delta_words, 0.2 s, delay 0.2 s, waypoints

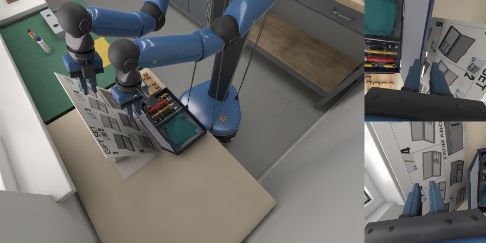R -332 473 368, -27 94 -22, 77 35 53, 18. L -180 514 296, -16 98 -13, -76 -21 -61, 22. Base. Camera 754, -3 89 45, 100 3 0

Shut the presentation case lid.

R right 1 tipaway 0 L right 23 down 13 away 19 tipnear 3 tipleft 4 B500500500
